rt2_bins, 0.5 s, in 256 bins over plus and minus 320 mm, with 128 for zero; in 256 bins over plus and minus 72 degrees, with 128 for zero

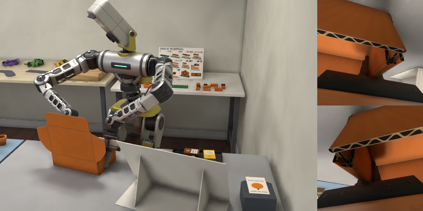R 486 -145 27, 53 1 -85, -4 100 -1, 9. L 474 100 27, 54 3 -84, -3 100 1, 9. Base. Camera 1627 872 853, -86 -37 -36, -39 92 0

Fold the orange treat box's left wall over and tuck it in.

0 128 127 127 122 128 128 203 128 129 126 133 128 128 204 128 128 128
